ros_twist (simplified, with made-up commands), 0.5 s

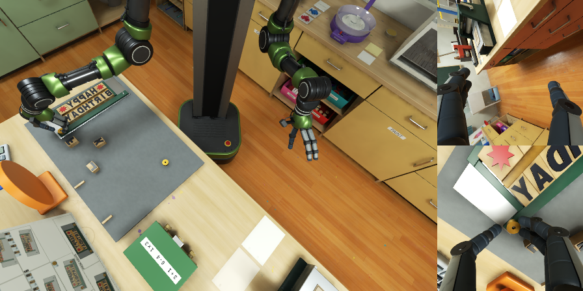R 365 -661 46, 0 4 -100, -10 99 4, 28, tips 0 -23 145, 12 22 146, -12 22 146. L 495 294 176, 77 14 -62, -61 -9 -78, 126, tips 0 75 145, 12 -74 147, -12 -74 147. Base. Camera 793 -92 869, -41 10 -91, 2 99 10

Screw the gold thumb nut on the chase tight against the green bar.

right_twist: {linear: {x: 0.000, y: 0.000, z: -0.011}, angular: {x: -0.01, y: 0.00, z: 0.29}}
right_gripper: {position: 0.028}
right_thumb: {thumb_x: 0.000, thumb_y: 0.000, thumb_z: 0.000}
right_index: {index_x: 0.000, index_y: 0.000, index_z: 0.000}
right_middle: {middle_x: 0.000, middle_y: 0.000, middle_z: 0.000}
left_twist: {linear: {x: 0.000, y: 0.001, z: 0.000}, angular: {x: 0.00, y: 0.00, z: 0.00}}
left_gripper: {position: 0.126}
left_thumb: {thumb_x: 0.000, thumb_y: 0.000, thumb_z: 0.000}
left_index: {index_x: 0.000, index_y: 0.000, index_z: 0.000}
left_middle: {middle_x: 0.000, middle_y: 0.000, middle_z: 0.000}
cmd_vel: {linear: {x: 0.000, y: 0.000}, angular: {z: 0.000}}
